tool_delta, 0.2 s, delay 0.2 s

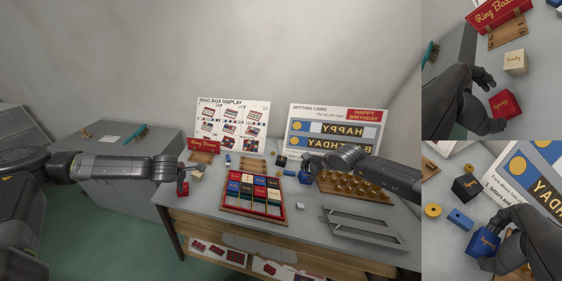R 427 501 433, 1 100 0, 21 0 98, 45, tips 15 15 124, 24 74 126, 6 74 126, -10 40 66, -21 40 59. L -130 478 376, -1 100 0, 11 0 -99, 56, tips 14 -11 125, 24 -82 126, 6 -82 126, -10 -40 66, -21 -39 59. Base. Head 15 31. Camera 543, -1 58 82, 100 2 0

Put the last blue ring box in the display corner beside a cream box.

R508490443500500500484t501510499i499495499m500494499r500500496l501501496 L500500500500500500501t500500500i500500500m500500500r500500500l500500500 B500500500
